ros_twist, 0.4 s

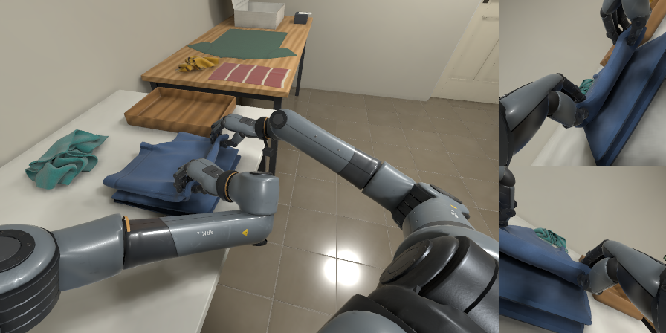R 661 -315 874, 47 40 -79, 67 41 61, 3, tips 17 43 121, 25 63 125, 6 63 125, -14 59 122. L 543 -168 871, 46 38 -80, -83 -14 -54, 2, tips 16 -43 121, 25 -60 125, 6 -62 124, -13 -56 121. Base. Head -35 42. Camera 119 -48 1318, 61 -43 -67, -57 -82 0

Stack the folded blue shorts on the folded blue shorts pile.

right_twist: {linear: {x: -0.029, y: -0.009, z: -0.016}, angular: {x: 0.00, y: 0.00, z: 0.00}}
right_gripper: {position: 0.000}
right_thumb: {thumb_x: 0.000, thumb_y: 0.000, thumb_z: 0.000}
right_index: {index_x: 0.000, index_y: 0.000, index_z: 0.000}
right_middle: {middle_x: 0.000, middle_y: 0.000, middle_z: 0.000}
right_ring: {ring_x: 0.000, ring_y: 0.000, ring_z: 0.000}
left_twist: {linear: {x: -0.028, y: -0.007, z: -0.015}, angular: {x: 0.00, y: 0.05, z: -0.05}}
left_gripper: {position: 0.000}
left_thumb: {thumb_x: 0.000, thumb_y: 0.000, thumb_z: 0.000}
left_index: {index_x: 0.000, index_y: 0.000, index_z: 0.000}
left_middle: {middle_x: 0.000, middle_y: 0.000, middle_z: 0.000}
left_ring: {ring_x: 0.000, ring_y: 0.000, ring_z: 0.000}
cmd_vel: {linear: {x: 0.000, y: 0.000}, angular: {z: 0.000}}
head: {pan: 0.00, tilt: 0.00}
